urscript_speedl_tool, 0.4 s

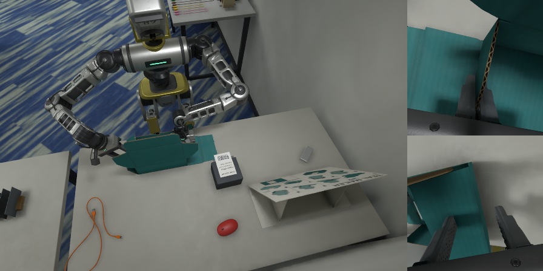R -368 875 456, 42 91 8, -89 42 -18, 54. L -95 961 505, 7 93 -35, -98 0 -19, 3. Base. Camera 979, 0 84 53, 100 0 0

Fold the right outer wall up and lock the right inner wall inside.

speedl(in_tool([-0.002, -0.063, 0.108, -0.08, 0.07, -0.01]), a=5) # right
rq_move(112) # right
speedl(in_tool([0.000, 0.000, 0.000, 0.00, 0.00, 0.00]), a=5) # left
rq_move(246) # left
set_base([0.000, 0.000, 0.000])
